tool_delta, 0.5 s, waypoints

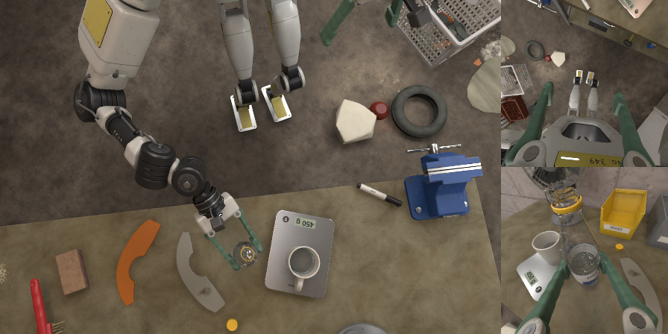R -11 913 -44, 49 50 -71, -80 -8 -60, 54. L 215 644 408, 0 100 0, -95 0 -30, 124. Camera 1045, 0 98 19, 100 0 0

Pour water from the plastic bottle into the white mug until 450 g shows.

R464494512504500507498 L500500500
